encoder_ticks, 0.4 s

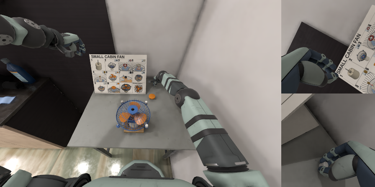R joints 96 -5 14 31 13 -27 -11, 738 -111 19, -1 3 -100, 100 8 0, 5, tips 13 30 104, 20 47 106, 5 49 105, -9 34 50. L joints 162 48 42 98 47 -5 -55, 577 300 380, 41 9 -91, -90 22 -39, 5, tips 13 -31 105, 20 -49 106, 5 -48 106, -8 -34 55. Torso joints 657. Base. Camera 134 3 588, 66 1 -75, 2 -100 0
3142,1985,2210,2400,2190,1741,1923,5,13,30,104,20,47,106,5,49,105,-9,34,50,3890,2591,2523,3159,2581,1993,1419,5,13,-31,105,20,-49,106,5,-48,106,-8,-34,55,657,0,0,2048

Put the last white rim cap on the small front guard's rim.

3343,2046,2308,2718,2221,1896,1871,0,15,44,99,18,39,102,5,42,102,-9,36,47,3891,2591,2523,3160,2582,1993,1419,6,13,-31,105,19,-48,105,5,-48,105,-8,-34,55,657,0,0,2048
